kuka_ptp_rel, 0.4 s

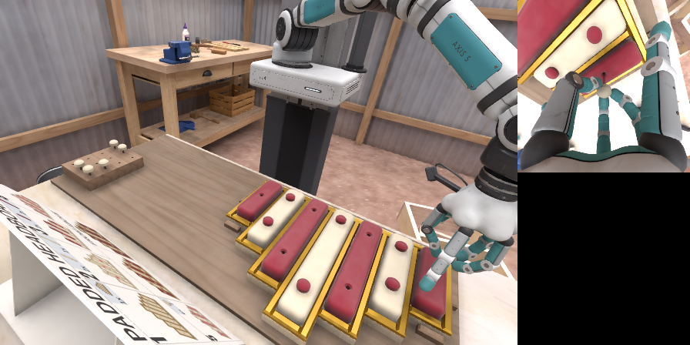R joints -53 63 55 0 61 -37, 486 568 118, 0 0 -100, 1 100 0, 19, tips 0 -18 146, 95 -30 143, 11 14 146, -10 14 146, -99 -32 141. Torso joints 718. Base. Camera 961 424 474, -73 -41 -54, -54 84 9

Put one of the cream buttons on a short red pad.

PTP_REL {A1 0.00, A2 2.28, A3 -0.65, A4 0.01, A5 -1.63, A6 -0.01}
GRIP(5.0)
